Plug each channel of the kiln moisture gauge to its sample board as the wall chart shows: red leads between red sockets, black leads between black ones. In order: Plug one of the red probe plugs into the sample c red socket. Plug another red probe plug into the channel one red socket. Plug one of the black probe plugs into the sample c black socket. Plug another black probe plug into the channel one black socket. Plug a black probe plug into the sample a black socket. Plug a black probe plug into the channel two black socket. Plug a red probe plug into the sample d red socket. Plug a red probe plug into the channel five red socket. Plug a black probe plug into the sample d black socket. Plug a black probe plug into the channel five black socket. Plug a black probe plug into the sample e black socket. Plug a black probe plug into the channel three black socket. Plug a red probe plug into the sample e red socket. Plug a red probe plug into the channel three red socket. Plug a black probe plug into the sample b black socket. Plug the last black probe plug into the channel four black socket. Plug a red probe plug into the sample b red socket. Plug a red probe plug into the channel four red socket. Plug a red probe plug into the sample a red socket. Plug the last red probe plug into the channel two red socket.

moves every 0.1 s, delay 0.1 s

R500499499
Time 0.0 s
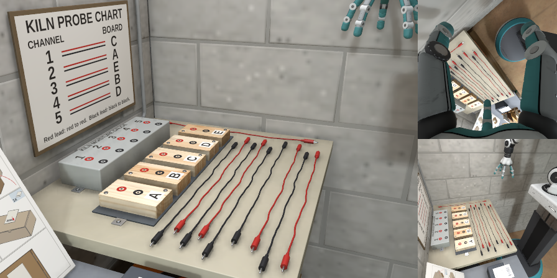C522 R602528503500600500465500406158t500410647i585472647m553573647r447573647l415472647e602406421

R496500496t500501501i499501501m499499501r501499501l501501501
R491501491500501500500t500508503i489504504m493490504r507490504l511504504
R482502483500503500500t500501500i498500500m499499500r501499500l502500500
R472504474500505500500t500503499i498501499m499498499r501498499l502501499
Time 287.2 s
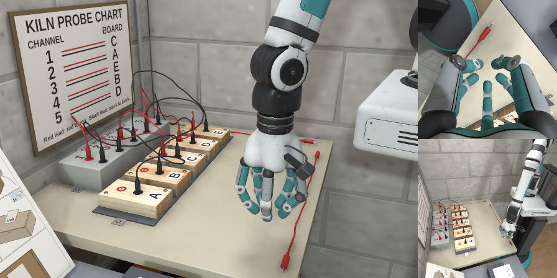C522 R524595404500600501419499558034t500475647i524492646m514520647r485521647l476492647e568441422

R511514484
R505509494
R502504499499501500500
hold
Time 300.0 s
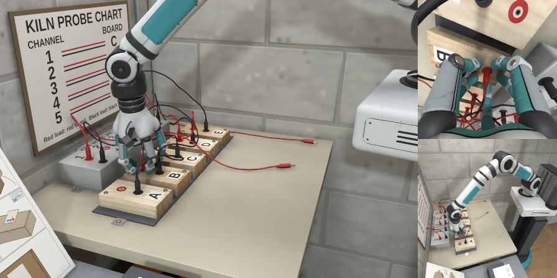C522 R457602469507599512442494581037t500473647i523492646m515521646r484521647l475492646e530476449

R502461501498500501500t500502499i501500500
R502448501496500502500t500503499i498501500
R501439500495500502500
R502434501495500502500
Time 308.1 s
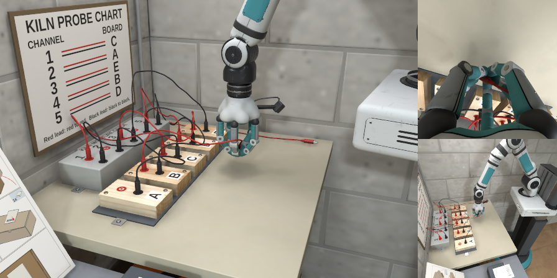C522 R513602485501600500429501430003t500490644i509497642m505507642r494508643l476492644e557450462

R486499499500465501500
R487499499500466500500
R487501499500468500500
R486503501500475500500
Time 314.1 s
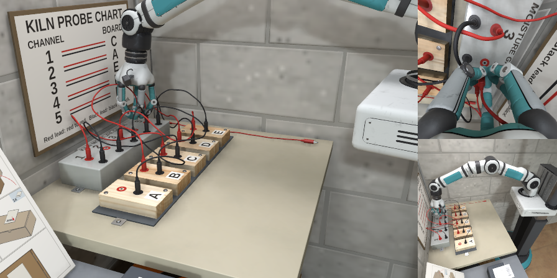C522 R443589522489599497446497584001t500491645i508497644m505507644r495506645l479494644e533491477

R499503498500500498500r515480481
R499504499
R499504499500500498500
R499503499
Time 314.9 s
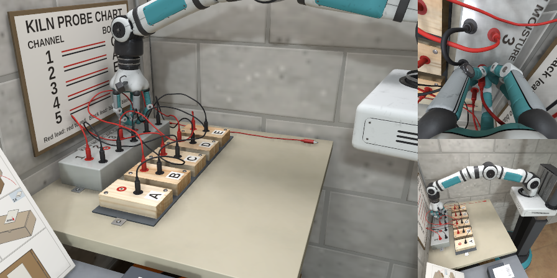C522 R441593521495600498446499584001t500491645i508497644m505506644r495506645l479494644e530499476

R501504500
R501505500
R501505500
R502505500
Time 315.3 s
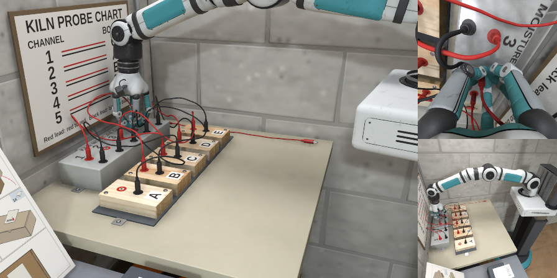C522 R441595521495600498446500584001t500491645i508497644m505506644r495506645l479494644e530501477

R502506499t500520485i474509479m484478479r517477477l525508483
R502507499t500523483i471510475m482476475r519475473l529509480
R501507500t500525480i468511471m481474471r521472469l531509477
R502508499
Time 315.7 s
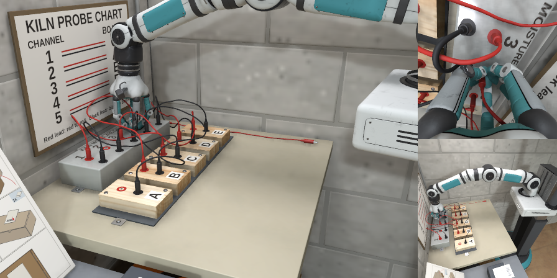C522 R441597521495600498446499584000t500492645i508497644m505506644r495506644l480494643e529503477

R502510499
R502512499t500524481m481474472
R502514499r520473470
R501516499
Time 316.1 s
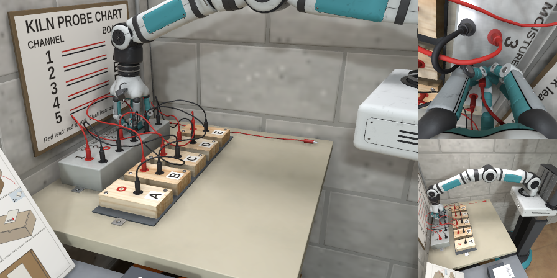C522 R441597521495600498446499584000t500492644i508497644m504506643r495506644l480494643e529504477

R501518500
R501519500
R500501501
R500501500
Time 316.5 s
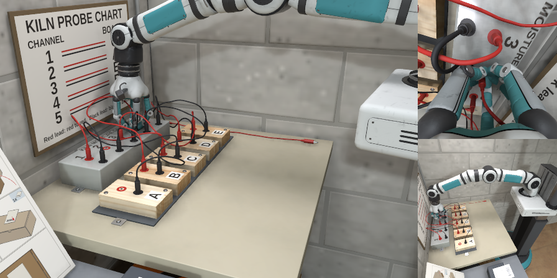C522 R441597521495600498446499584000t500492644i508497644m504506643r495506644l480494643e529505477

hold
R501501499
hold
hold
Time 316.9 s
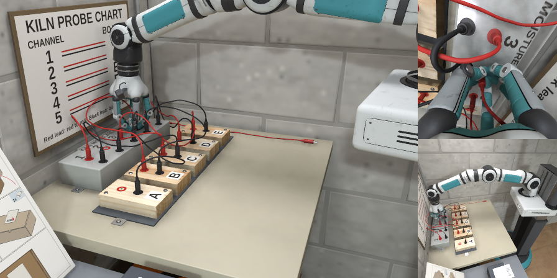C522 R440597521496600498446500584000t500492644i508497644m504506643r495506644l480494643e529504477

R502501499
Rt500524482i469510472
Rt500516488i478507481m487482482r515481480l524507485
Rt500499497i497501496m499498496r502498495l510503497
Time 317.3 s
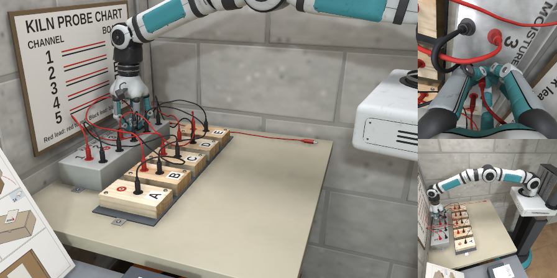C522 R441597521495600498446500584000t500492644i508497644m504506643r495506644l480494643e529503477

Rt500487502i512496502m508511503r493511502l500499503
Rt500485502i513496503m508512503r492512503l498499503
Rt500486503l498499503
Rt500490502l497499503
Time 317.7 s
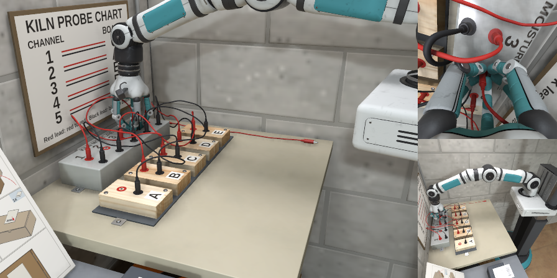C522 R441597521495600498446499584019t500482645i516494645m510514645r490513645l480494645e529503477

Rr497504501
R502502499
R504499499500500499500r498503501
R506494500501500498500t500503499i496502498m498497498r503496498l503501499
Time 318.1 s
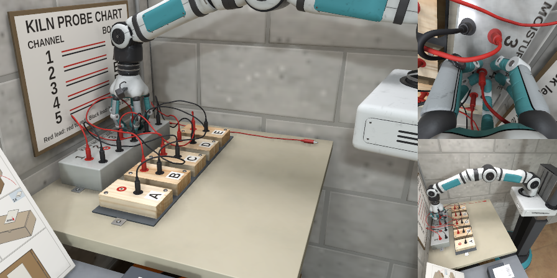C522 R441596521496600498446500584033t500473647i521493646m513519646r486519646l479494646e529502477

R507489500502500498500t500509496i490504495m494491495r507490495l510503495
R507487500502500498500t500511495i488504494m493490494r508489493l512504493
R505492500t500508496i490503495m494492495r506491495l510503494
Rt500496503i509497504m505507504r494508504l491497504
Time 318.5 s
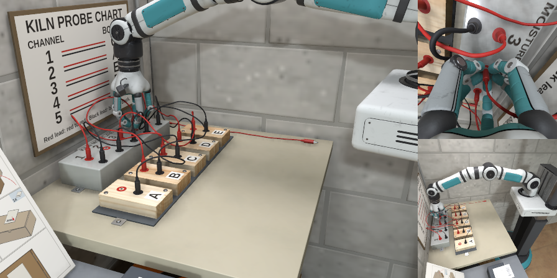C522 R443593521499600500446499584014t500482643i512496642m508511642r492511642l487496642e530498476

Ri512496506m507510506r492510506l488496506
R502498500t500496503i508498504m505507504r495507504l492497504
Rt500503501l498499501
hold
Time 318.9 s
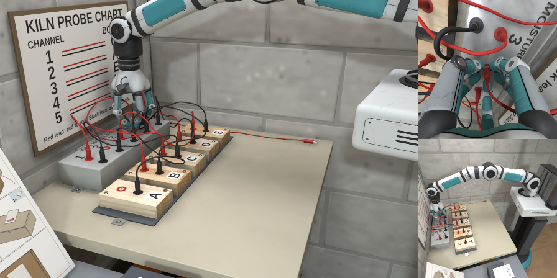C522 R443593521499600500446499584029t500478646i521493647m513518646r486518647l478493647e530498476

Rt500505500
Rt500505500
Rt500505500
Rt500505500
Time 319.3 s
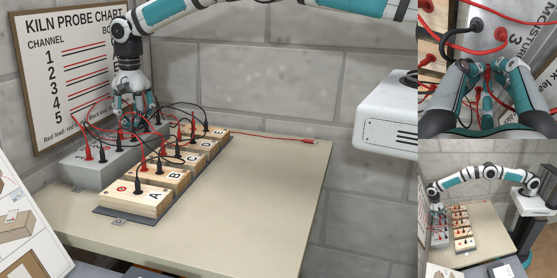C522 R443593521499600500446500584025t500484647i521493647m513518646r486518647l479493647e530498476

Rt500505500
Rt500505500
Rt500505500
Rt500502498i496501498m498498499r503497498l504502498
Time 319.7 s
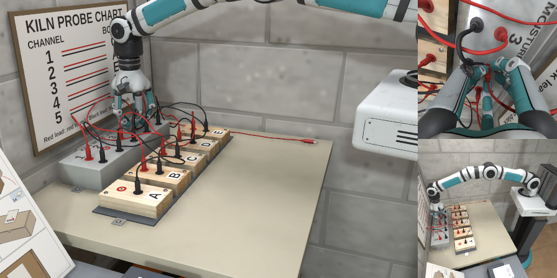C522 R443593521499600500446500584021t500489647i521493647m513518646r486518647l479493647e530498476

Rt500510492i484505491m491487492r510486491l516506491
Rt500520485i472509481m483477482r518476481l528509481
Rt500525481i469510475m481473475r520473475l531510475
Rt500524481i475507479m484478479r518476477l525507479
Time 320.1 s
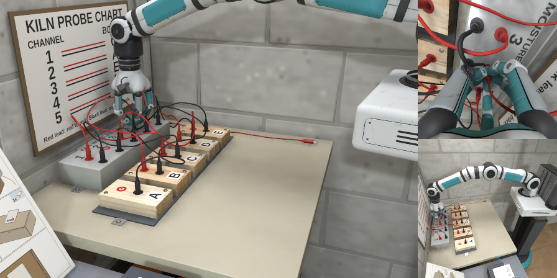C522 R443593521499600500446500584008t500493644i510497641m508511642r491512643l489497641e530498476

Rt500523482i476507480l523507481
Rm483479480
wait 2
R501498501l524506480
R501500501500500500500
R501502501
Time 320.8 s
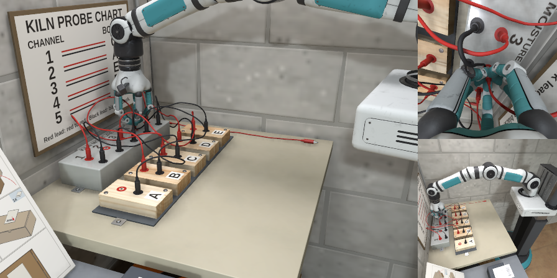C522 R443593521500600500446500584007t500493644i509498640m508510642r492511643l490498640e530498476

R501504501
R501506501
R501508502
R501510502
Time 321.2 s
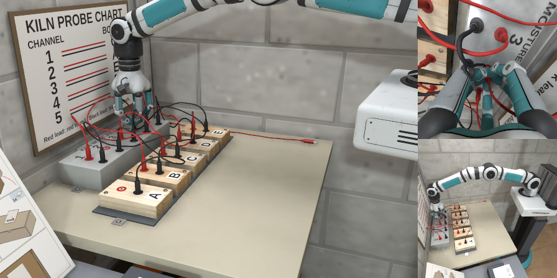C522 R443593521499600500446500584007t500494644i509498640m508510642r492511642l491498640e530500476

R501512502m483480481r517476478l524505480
R501514502m483478478r517476477l524507480
R501515502
R501516502500500499500
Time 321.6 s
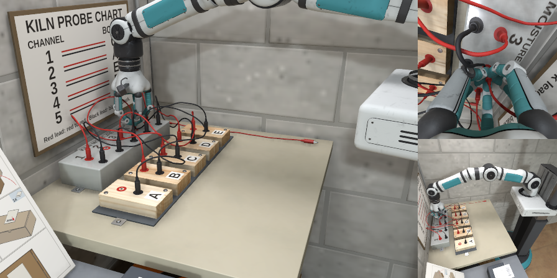C522 R443593521499600500446499584007t500494644i509498640m508510642r492511642l491498640e529501476

hold
hold
R502512501
R503509500
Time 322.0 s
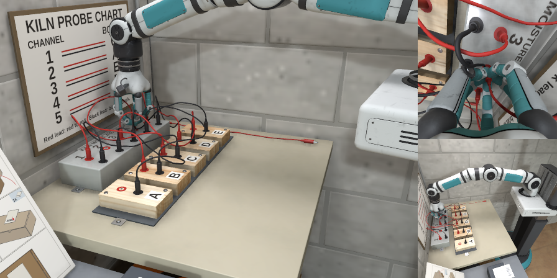C522 R443593521500600500446499584006t500494644i509498640m508510642r492511642l491498640e529502476

R503508500
hold
R503509500
R503511500
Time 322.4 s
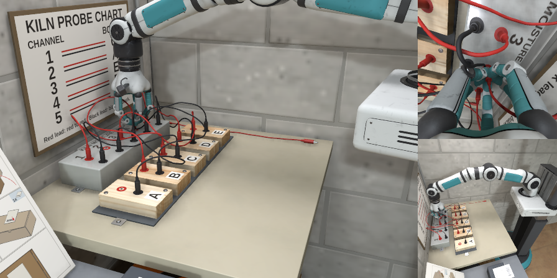C522 R443593521500600500446500584007t500494644i509498640m508510642r492511642l491498640e530500476

R502513500
R502515500
R503517500
R503518500
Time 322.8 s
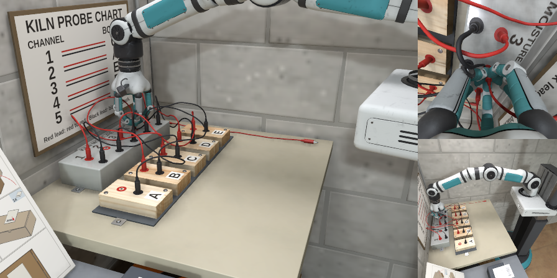C522 R443594521499600501446499584006t500494644i509498640m508510642r492511642l491498640e529501476

R503519500
R502516501
hold
hold
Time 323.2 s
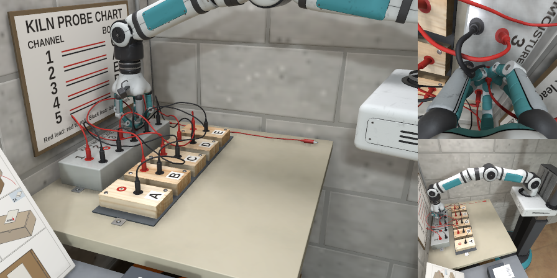C522 R443595521499600501446499584006t500494644i509498640m508510641r492511642l491497640e529501476

hold
R502512500t500520485i479506484m485481483r516479482l521506484
R502508500t500505494i492502495m493492494r508490493l508502495
R502504501t500488501i508496504m502505503r498504502l492497504
R502501500t500482503i514495506m506510505r494509504l486495506
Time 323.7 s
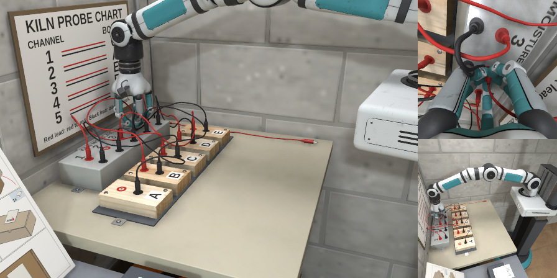C522 R443595521500600501446499584009t500490644i511496641m509510642r491511642l490496641e530501476

R503500499t500483503m507513505r493511505l484496506
Rt500491502m505508504l490497504
R502493500m502503501r498503501l496499501
R502490500
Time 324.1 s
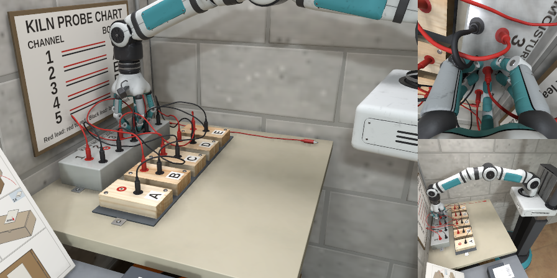C522 R443594521500600500446500584036t500474647i523493646m515521647r485521647l475492647e530500476

R502481500500500501500t500501500l501500500
R502472500501500502500t500501500
R502463500501500502500
R502458500501500502500
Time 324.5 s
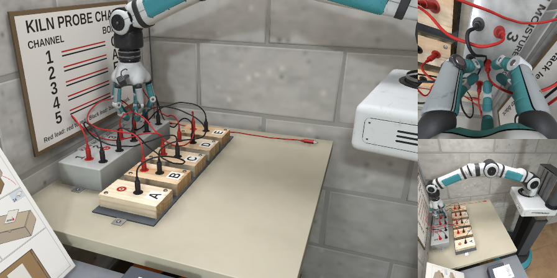C522 R443583521498600501446498584035t500475647i523493647m515521647r485521646l476492647e532491475

R502455500501500503500
R502455500501500503500
R502455500502500503500
R502456500502500503500
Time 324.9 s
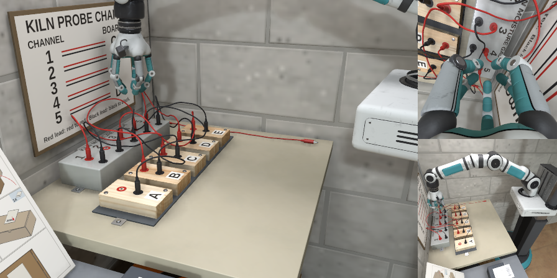C522 R444566521494600503446494584035t500475647i523493647m515521647r485521646l476492647e535482473

R502457500501500503500
R502460500501500502500
R501470501501500502500
R501480500
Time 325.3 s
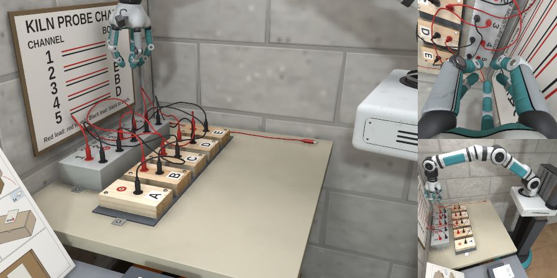C522 R444548521490599506446490584035t500475647i523493647m515521647r485521646l476492647e540473471

R502490500
hold
hold
R502508500
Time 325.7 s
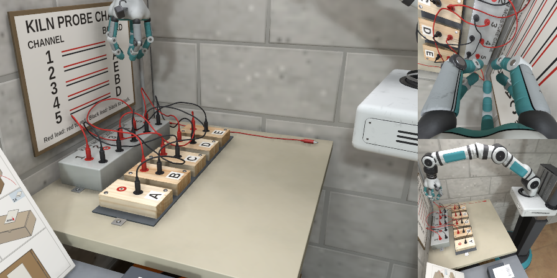C522 R443545521489599506446490584035t500475647i523493647m515521647r485521646l476492647e540471470

R502515498500498500500
R502516492499490499500
R503510484499482498500
R505499477499474496500
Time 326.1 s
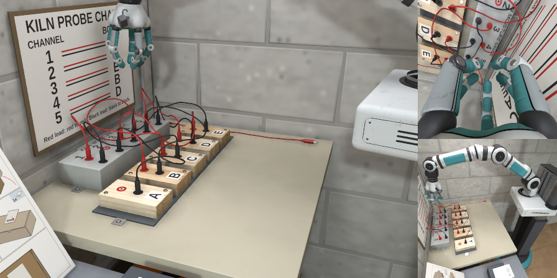C522 R444551518490599504438491578035t500475647i523493647m515521647r485521646l476492647e540472470

R505490472499469495500
R505488471500468495500
R505493473500470495500
R504509481500478496500
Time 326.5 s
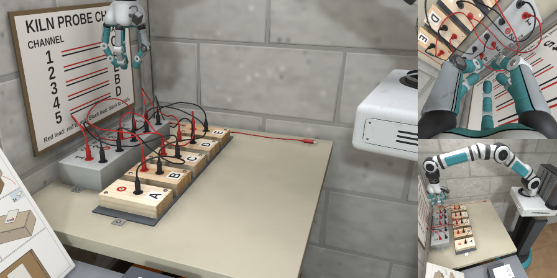C522 R445548504497600500407497537035t500475647i523493647m515521647r485521646l476492647e540468465

R503527489500486497500
R502542495
R501549499
R502551500
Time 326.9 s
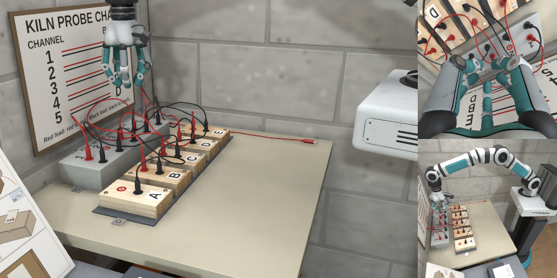C522 R446562501500600500403500525035t500475647i523493647m515521647r485521646l476492647e538471464

R502550500
R502543500
R502534500
R502524500
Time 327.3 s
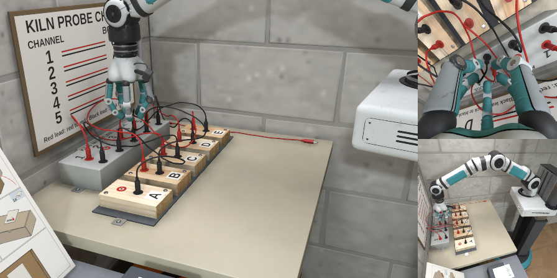C522 R446582501500600500403500526035t500475647i523493647m515521647r485520646l476492647e533479466

R502518500
R501515501
R501513501
R501509500
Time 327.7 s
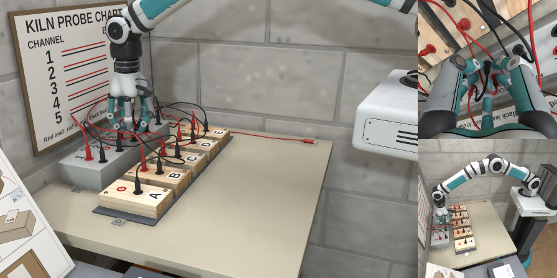C522 R446592502500600500403500526035t500475647i523493647m515521647r485520646l476492647e531484467

R502506500t500502500i498500500m499499500r501499500l502501500
R502503500t500505500i495501500m497496500r503496500l505502500
Rt500505500l505502500
Rt500505500i495502500m497496500r503496500l506502500
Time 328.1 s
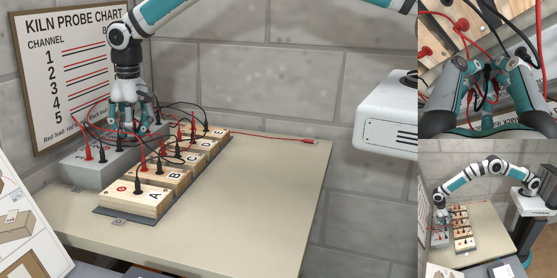C522 R446594501500600500403500526027t500479647i520493647m513518647r487518647l480493647e531485467

Rt500505500i495502500m497496500r503496500l506502500
Rt500505500i495502500m497496500r503496500l506502500
Rt500505500i495502500m497495500r503496500l506502499
Rt500505500i495502500m497495500r503496500l506502499
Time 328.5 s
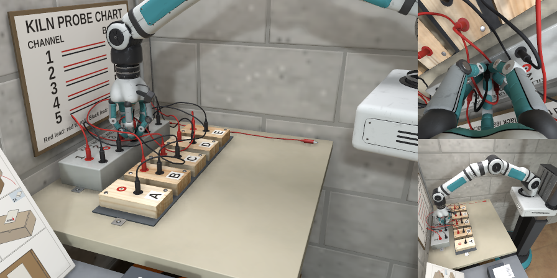C522 R446594501500600500403500526018t500484647i515495647m510514647r490514647l486495647e531485467

Rt500505500i494502500m497495500r503496500l506502500
Rt500501500i494502500m496495500r503495500l501500500
Ri499500499m496495499r503495500l500500499
Rt500503499i496501498m498497498r501498499l504501498
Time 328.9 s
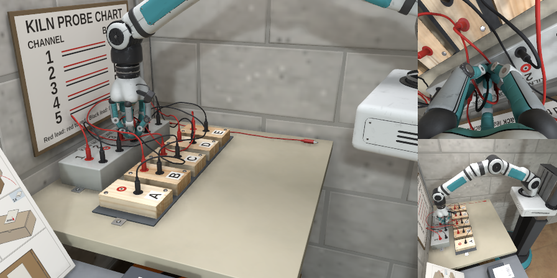C522 R446593501500600500403500526009t500487648i512496648m507510648r492510648l487496648e531485467

Rt500514493i481506488m489486489r510486489l520506489
Rt500524484i468511475m482475475r518475475l533511475
Rt500530477i461513463m477468464r523469465l540513463
Rt500524483i467511472m480473473r519474474l534511472
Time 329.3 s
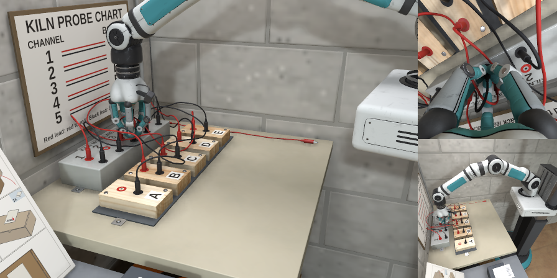C522 R446594501500600500403500526005t500489647i510497647m506508647r494508646l490497647e531485467

Rt500521486i470510477m483476478r517477479l530510477
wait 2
R501499500
R501501500
R501503500
R501505500t500523484i469510474m482475475r518476476l532510474
R501507500t500525482i466511470m480472472r520473472l535511470
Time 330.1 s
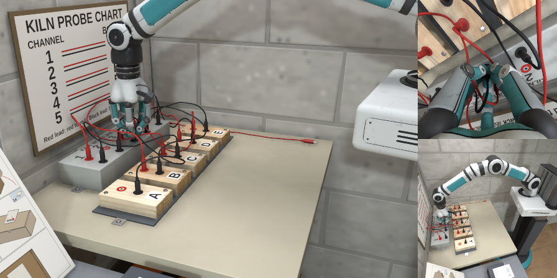C522 R446594501500600500403500526005t500489647i510497647m506508647r494509646l490497647e530486467

R501509500t500527479i463512466m478470467r521471468l538512466
R501510500t500528478i462512464m477469466r522470467l539512464
R501512500
Rr522470467
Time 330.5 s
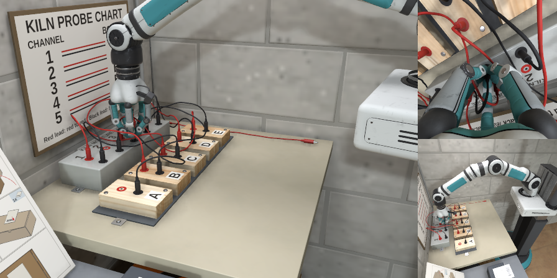C522 R446594501500600500403500526005t500490646i510497647m506508646r494508646l490497647e530486467

R502512500
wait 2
R501509500t500525481i466511469m480472470r520473471l535511468
R501506500t500510491i483506485m490486486r510487486l518506485
R501503500t500492499i505498497m503505498r497505498l495498497
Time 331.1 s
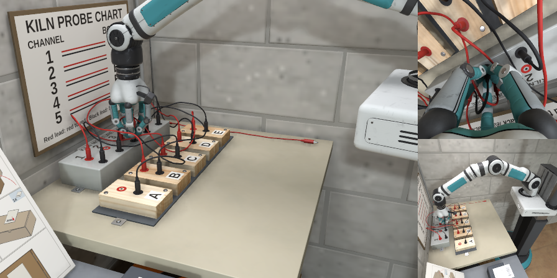C522 R446594501500600500403500526005t500489646i510497647m506508646r494508646l490497647e530486467

R502500500t500486501i514496500m509512501r492512501l487496500
R502498500t500485502i515496501m510514502r491513502l485495501
R502496500t500491501i512497502m507510502
R502494500t500498500i504499501m502504501r497504501l495499501
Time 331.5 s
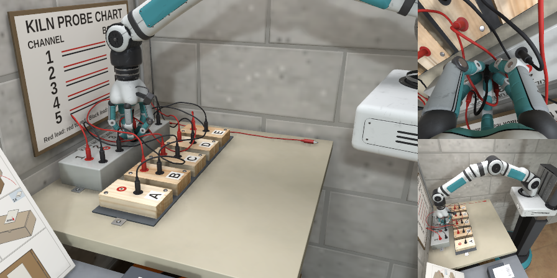C522 R446595501500600500403500526028t500477646i520494645m513517646r488517646l480493646e530486467

R502490500m500500501r500500501l500500501
R502481500m500499500
R502471500
R502463500
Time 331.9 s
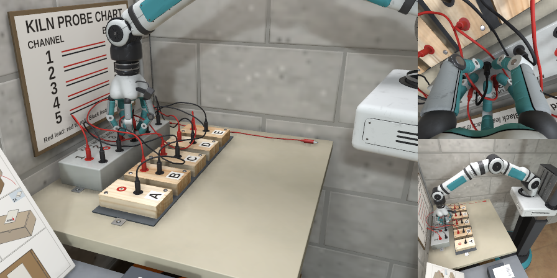C522 R446589501500600500403500526035t500475646i524492646m515521647r485521647l476492647e532481466

R501457500
R501455501
R501455501
R502457500
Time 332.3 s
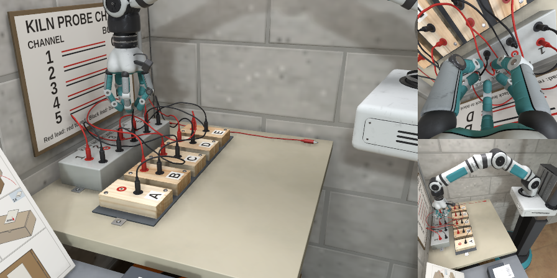C522 R446570501500600500403500526034t500475646i524492646m515520647r485520647l476492647e536473465

R502460500
R501469500
R501480500
R501490500
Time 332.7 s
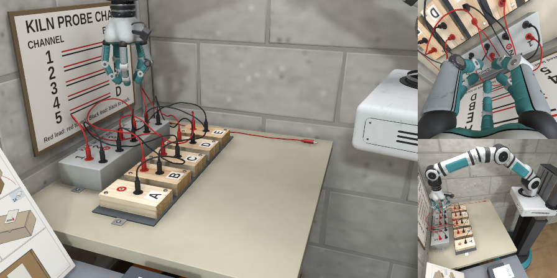C522 R446556501500600500403500526034t500475646i524492646m515520647r485520647l476492647e538470464

hold
hold
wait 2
R502500501
hold
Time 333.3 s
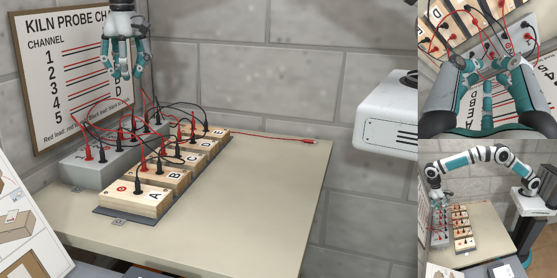C522 R446554501500600500403500526034t500475646i524492646m515520647r485520647l476492647e538470464

hold
R502499500
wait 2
R511499506
R522499514500499500500
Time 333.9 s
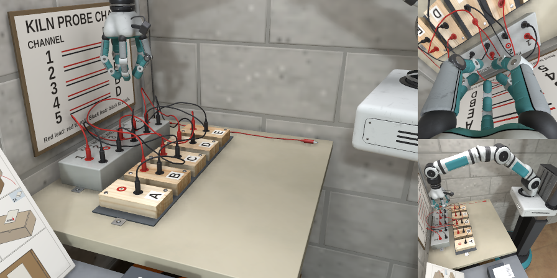C522 R447554502500600500403500526034t500475646i524492646m515520647r485520647l476492647e539468464

R536498526
R548498535
R555498539
R556499539500499500500
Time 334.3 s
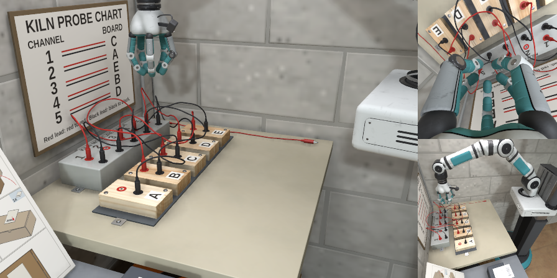C522 R466554516500600500403500525034t500475646i524492646m515520647r485520647l476492647e551458468

R556499539
R555500538
R547508533
R537519526
